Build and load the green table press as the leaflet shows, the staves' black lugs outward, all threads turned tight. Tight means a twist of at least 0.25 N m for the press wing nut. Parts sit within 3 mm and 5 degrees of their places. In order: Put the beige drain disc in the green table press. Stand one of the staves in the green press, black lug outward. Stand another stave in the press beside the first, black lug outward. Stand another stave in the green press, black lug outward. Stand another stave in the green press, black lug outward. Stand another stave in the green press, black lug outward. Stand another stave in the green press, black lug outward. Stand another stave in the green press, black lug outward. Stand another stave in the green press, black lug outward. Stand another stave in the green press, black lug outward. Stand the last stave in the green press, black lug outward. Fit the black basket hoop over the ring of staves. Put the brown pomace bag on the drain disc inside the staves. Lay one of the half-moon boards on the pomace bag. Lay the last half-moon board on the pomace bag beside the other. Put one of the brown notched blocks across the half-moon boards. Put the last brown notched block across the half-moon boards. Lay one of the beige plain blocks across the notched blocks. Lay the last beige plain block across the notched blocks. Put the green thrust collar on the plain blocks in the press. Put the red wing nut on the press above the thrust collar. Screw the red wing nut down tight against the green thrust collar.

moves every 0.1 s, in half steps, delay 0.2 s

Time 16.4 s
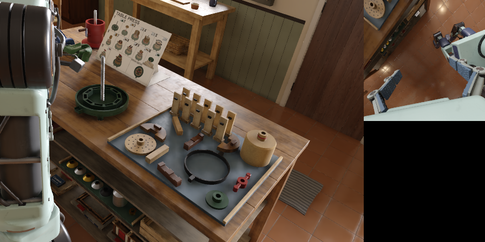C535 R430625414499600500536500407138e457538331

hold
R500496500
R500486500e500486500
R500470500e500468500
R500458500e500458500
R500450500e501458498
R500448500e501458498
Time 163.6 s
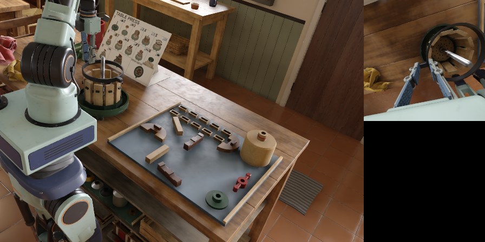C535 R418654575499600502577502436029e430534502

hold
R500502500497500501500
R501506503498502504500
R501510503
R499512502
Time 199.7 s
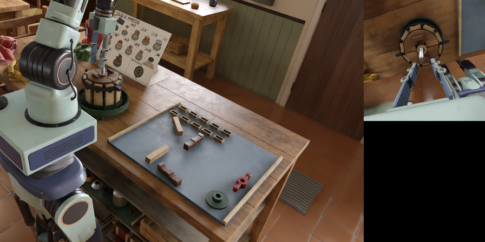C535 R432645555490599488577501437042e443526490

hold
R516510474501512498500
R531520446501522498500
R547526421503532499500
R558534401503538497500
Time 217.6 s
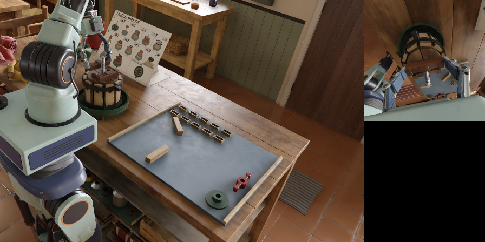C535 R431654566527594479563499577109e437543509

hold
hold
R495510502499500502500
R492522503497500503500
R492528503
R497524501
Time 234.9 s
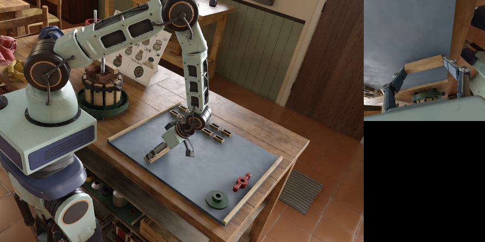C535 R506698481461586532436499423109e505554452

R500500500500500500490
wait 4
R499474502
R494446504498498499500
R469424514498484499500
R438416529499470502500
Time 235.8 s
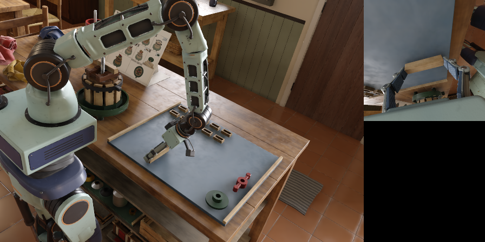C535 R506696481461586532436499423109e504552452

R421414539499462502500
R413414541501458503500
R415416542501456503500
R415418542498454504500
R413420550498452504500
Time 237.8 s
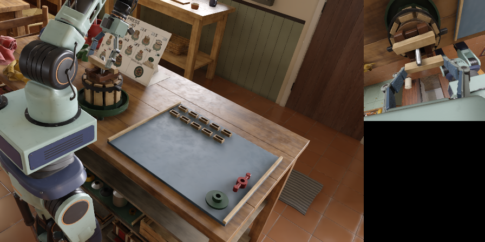C535 R433648556468585459577498436109e453546507

hold
R503500499
hold
hold
R501504503
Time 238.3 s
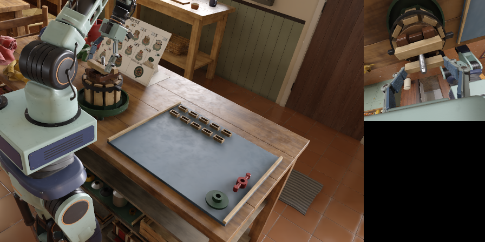C535 R433651556468586460577500436109e453546507

R501508503
R500510500
R500510500
R500512500
R500514500
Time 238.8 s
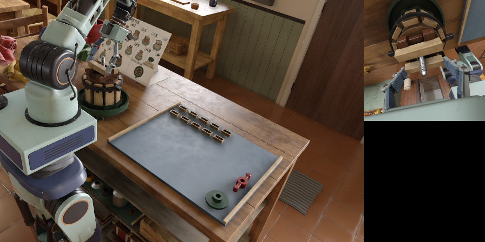C535 R433653556467586460577500436109e453547508

R500510500
hold
hold
R500506500500500500513
hold
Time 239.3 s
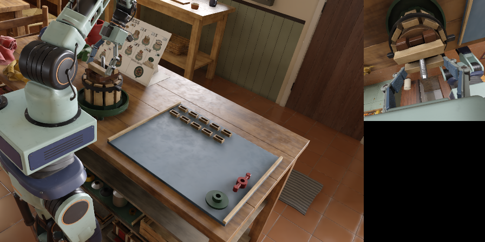C535 R433654556467586461577500436109e453548509

hold
hold
hold
hold
R505486504
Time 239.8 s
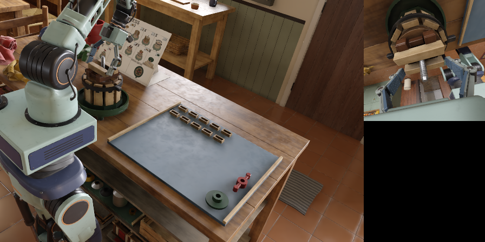C535 R433655556467586461577500436122e454548509

R512460512
R516444518
R515442520
R511458514
R506480507
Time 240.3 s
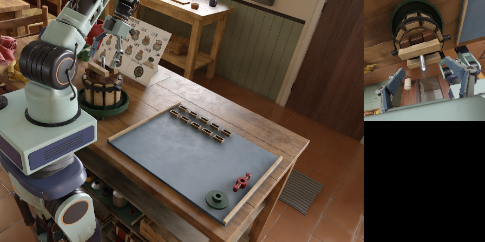C535 R436647559467586461577500436122e453547508

R500496500498500499500
hold
R500500500
R506502483503498499500
R512508450504494495500
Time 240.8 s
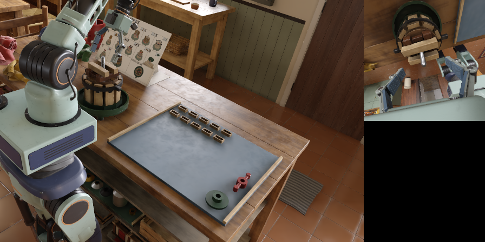C535 R437642560468586460577499436122e453546508

R520514412507492494500e510436441
R526516385510490493500e508424420
R532518367510486492500
R528518366510486492500
R532520367510486493500
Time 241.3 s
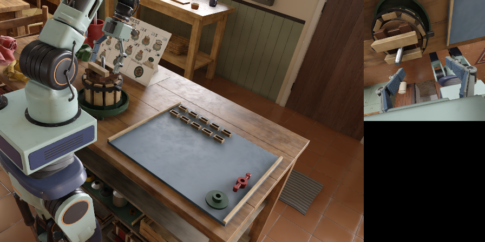C535 R442646540474590464581500442122e454534496

R541522371510486493500
R552522372512486492460
R559522380512486492460
R572522386512486492460
R586524394512484492460
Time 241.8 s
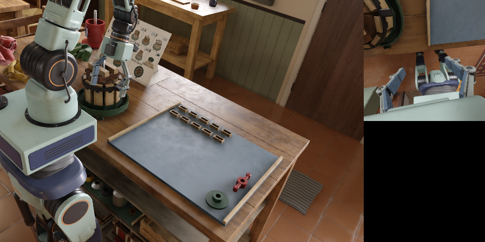C535 R453651505485595473588500452116e450517472

R596524405511484494462
R605524414511486494500
R613524422512486492500
R617524428512486492500
R618524431513486495500
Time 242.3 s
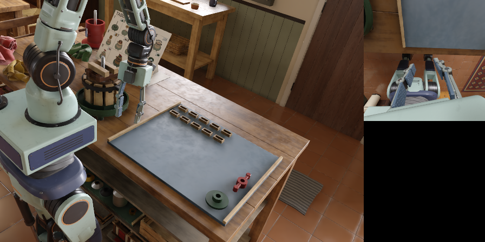C535 R478658479493598484594501465060e452513457

R622524430513486495500
R622524430514486493500
R622524430514486493500e571530436
R622524430513486495500e572538425
R622524430513486495500e568544419
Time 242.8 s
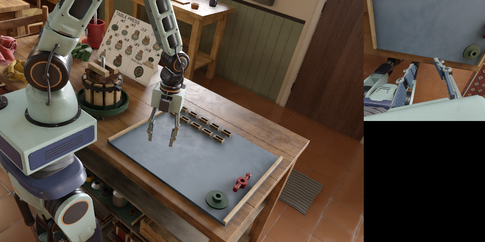C535 R510665460498600497597501477060e468518447

R620524430515486496500
R619526431515486496500
R619532433517484497500
R616538434520482496500
R596544445521482497500
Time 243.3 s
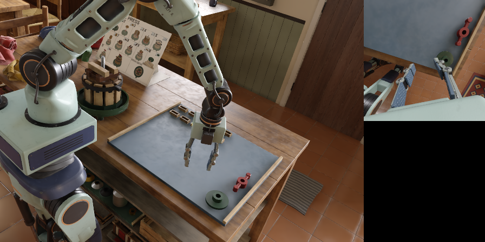C535 R542672441500599511600501491060e486531424

R567550460521484498500
R538540480514488498500
R516520494508494497500
hold
hold
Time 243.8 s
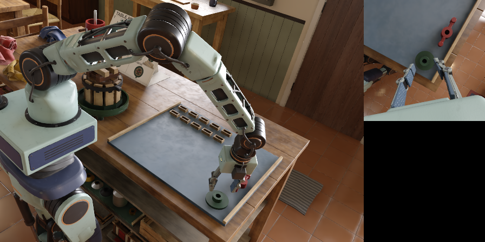C535 R561682430498596527600501506060e498553404

hold
hold
R499518506
R498538510
R497546512499502502500
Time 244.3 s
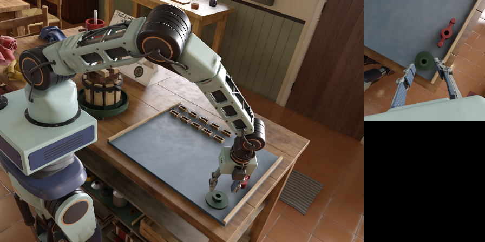C535 R561683430499596527600500506060e498554403

R498542510
R498536510
R498528508
R500516504
hold
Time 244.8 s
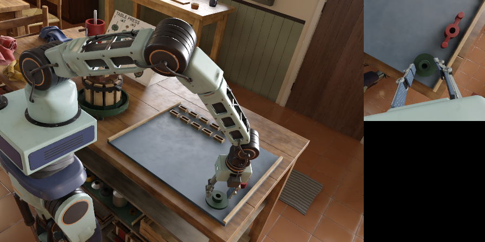C535 R560694433498596527600501505060e502561404

hold
R500500500500500500460
R500500500500500500460
R500500500500500500460
R500500500500500500460
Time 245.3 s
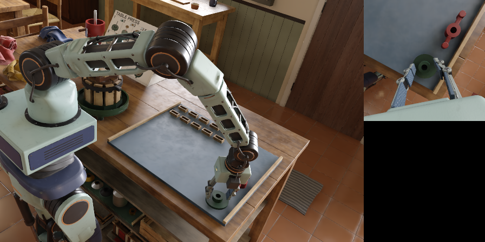C535 R560695434498596527600501505055e503562404

R500500500500500500462
hold
hold
hold
R499472502
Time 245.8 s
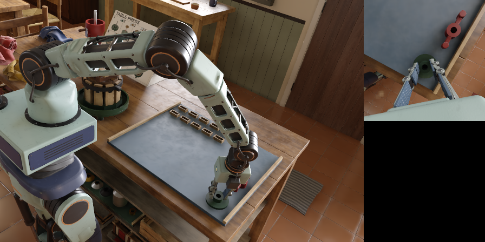C535 R560695434498596527600501505035e503562404

R494444508500498500500
R474428537498494499500
R453428569500488500500
R439432591500484500500
R435436594499484502500
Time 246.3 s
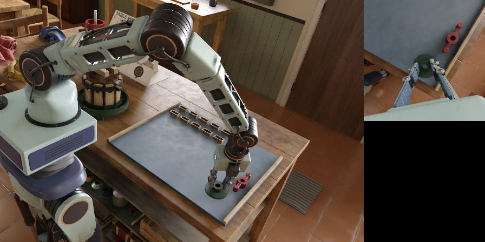C535 R556684439498596526600500508035e499554406

R433438599501484503500
R435438600502484501500
R434440595502484501500
R434440595501484503500
R434440597499484502500
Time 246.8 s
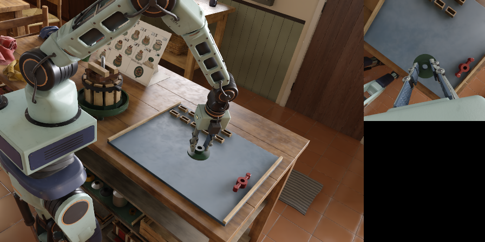C535 R539667465494597526597500522035e490536419

R434440597500482500500
R430442595502482501500
R425444596502484501500
R422450594500484500500
R417454594499484502500
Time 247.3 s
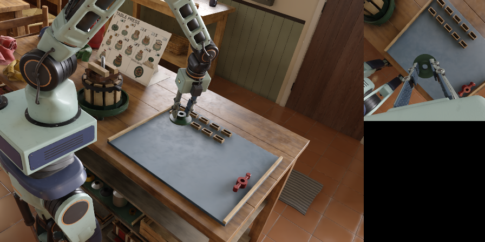C535 R520651491490596524593500537035e479524431

R412458592501482503500
R409464588502482501500
R407468583502482501500
R403472581502482501500
R399476581502484501500
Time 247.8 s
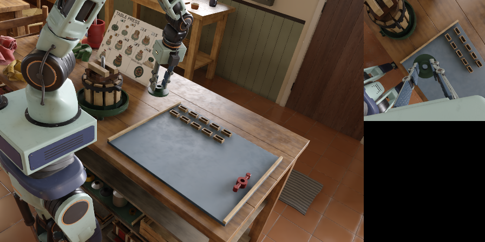C535 R494639518486597522585500553035e466517445

R398480579500484500500
R394480579502482501500
R396480578502482501500
R399480577502482501500
R397482581502484501500
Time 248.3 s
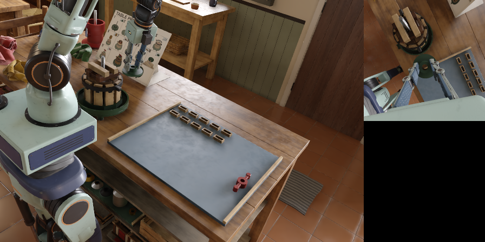C535 R465634539482597519575500566035e460516455

R398482579502484501500
R402482574502484501500
R424496555502488501500
R454514534502492501500
R482512516
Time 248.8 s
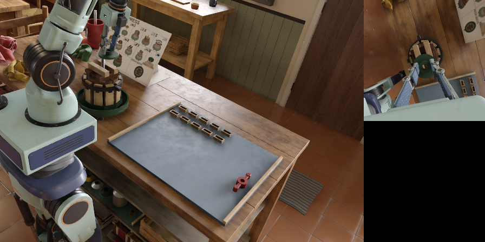C535 R441631558480597516565501576035e459519468

hold
R501498498
hold
hold
R502500501499500502500
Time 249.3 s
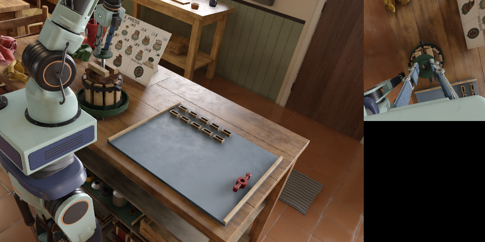C535 R437633560479596517564500577035e459521473

R501502503501500503500
R501504503
R500504500
R501508498
R500512500
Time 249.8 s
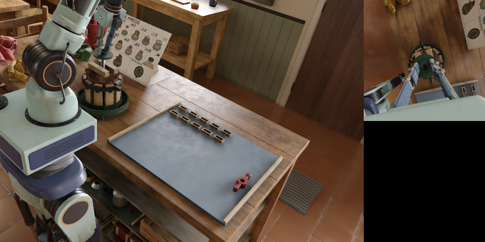C535 R437634561478596517564501577035e460521473

R500508500
hold
hold
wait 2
R500522500
R500542500
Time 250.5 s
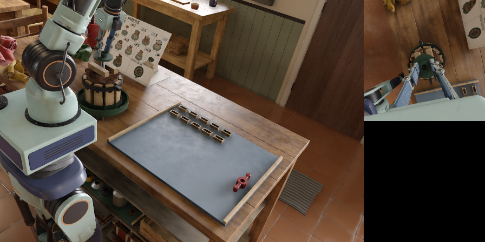C535 R437636561478596517564501577035e461522474

R500544500
R500530500
R501514498500500500500
hold
hold
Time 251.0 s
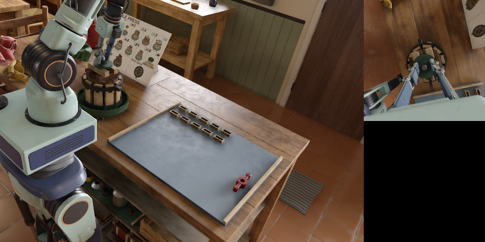C535 R437645561478596517564501577035e463525479

R500502500500500500510
R500502500500500500509
hold
hold
R501494498
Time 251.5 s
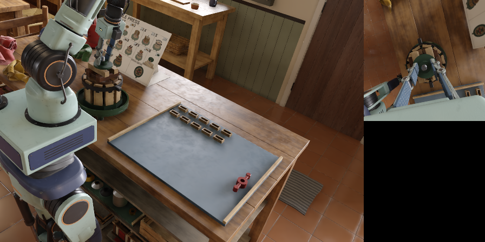C535 R437646561478596517564501577044e463526479

R504472495
R509448491
R511436490
R509442491
R506466496e499492482
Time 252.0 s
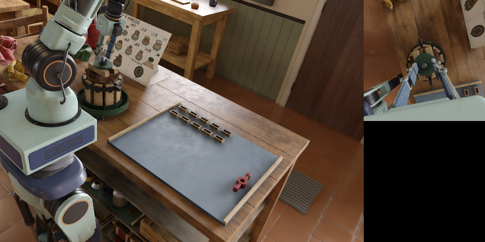C535 R438640560478596517564501577044e462523475

hold
hold
hold
R524510482498508499508
R552520462497516497500
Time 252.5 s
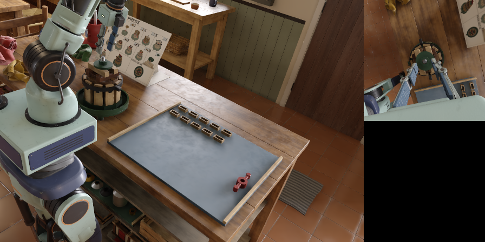C535 R439632559478596517564501577044e461521471

R579528444497524497500
R594532435497530497500
R603536428495532498500
R602536426495532498500
R602538426493532497500
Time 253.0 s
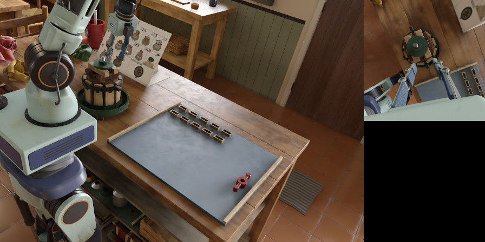C535 R458638546484597518578501563052e462518462

R601536428494532495500
R601536428494532495500
R601536428495532498500
R600536429495532498500
R603536428493534497500
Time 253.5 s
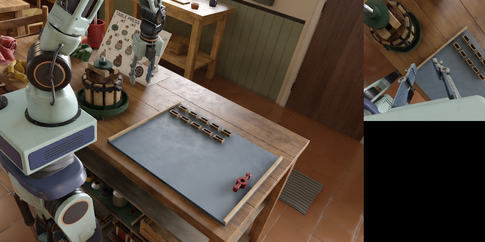C535 R483648528491598517592502540052e466518457

R603536428493534497500
R601536428492532498500
R603536428494532499500
R603536428495532498500
R601536428493532497500
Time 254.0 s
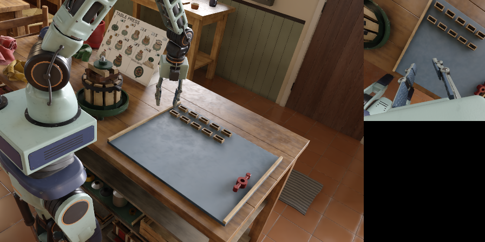C535 R511658509496599513599503510052e476523453

R600536429492532498500
R600536429494532499500
R604536427494532499500
R601536428494532499500e551552484
R604536427494534499500e552558482
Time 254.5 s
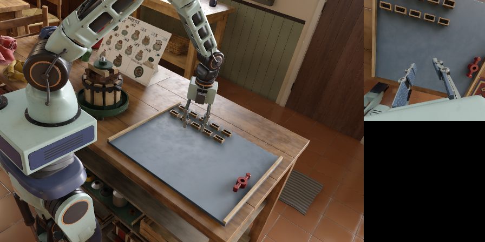C535 R539668489499600508598502479052e489533450

R600536429494532499500
R601536428494532499500
R600536429495532502500
R600536431495532502500
R581530443496526500500
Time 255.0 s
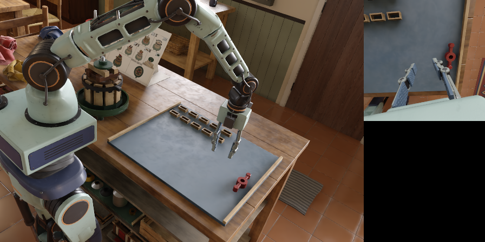C535 R566678470499600503587502451052e503550446

R555520461496518498500
R529508480
hold
hold
hold
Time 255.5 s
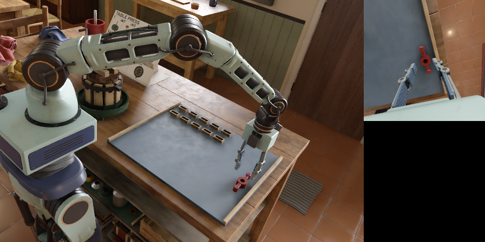C535 R585685456497600500575502434052e512569444

R501528498501498498494
R502554496501496498500
R499558497501496498500
R501542498
R500522500
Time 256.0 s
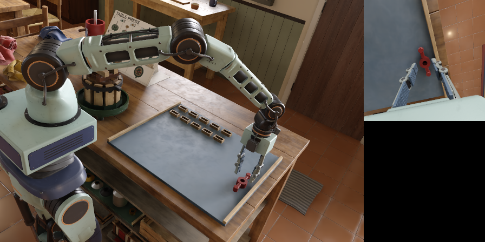C535 R585690456498600500576501435046e513572443

R500508500
hold
R500500500500500500460
R500500500500500500460
R500500500500500500460
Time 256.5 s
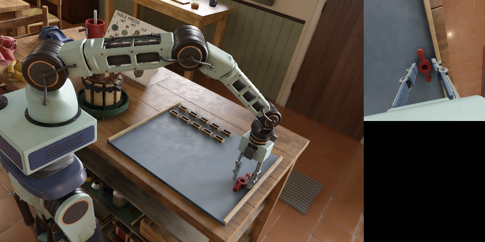C535 R585696456499600500577501436046e514575443

R500498500500500500461
hold
hold
hold
hold
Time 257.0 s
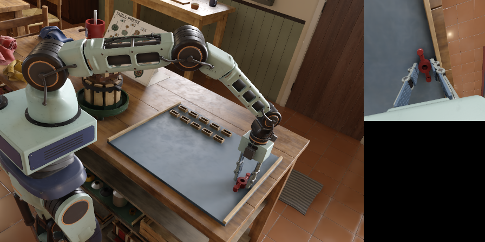C535 R585696456499600500577501436037e514575443

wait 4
R498468499
R491440505500496500500
R463428527500486500500
R428432551500476500500
R408434566500470500500
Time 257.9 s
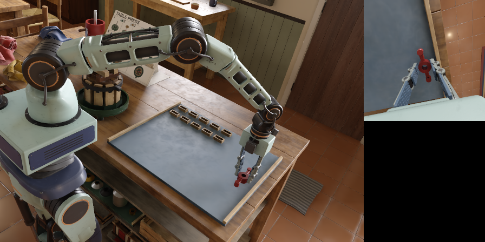C535 R583688457500600500578500438037e513570443

R403438568499468502500
R400440569498466504500
R401440571498464504500
R400438571501466503500
R402440570501466503500
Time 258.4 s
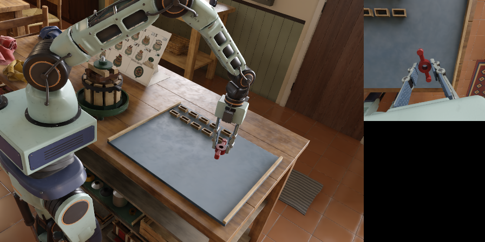C535 R559671474500600500593499463037e499544449

R401440571501466503500
R401442571499466502500
R401444571499466502500
R401446571499466502500e443462505
R399450572501464503500e447468505
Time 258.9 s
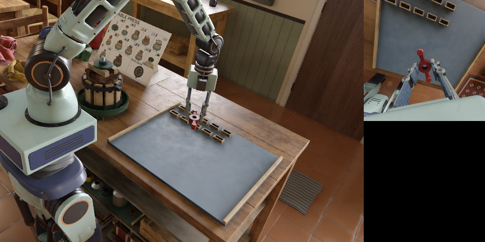C535 R532655493501600500600499494037e481527453

R396454573501464503500
R395458575501464503500
R395464575499464502500
R397470576500464500500
R395474575500464500500
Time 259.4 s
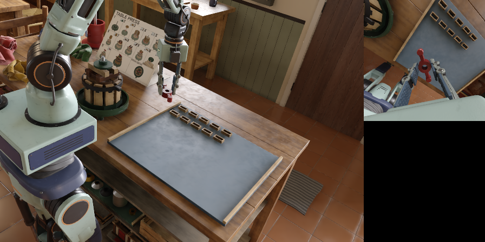C535 R501642515500600500595500531037e463517457

R392476578501462503500
R391480580501462503500
R394482579501462503500
R394482579502462501500
R392480578502462501500
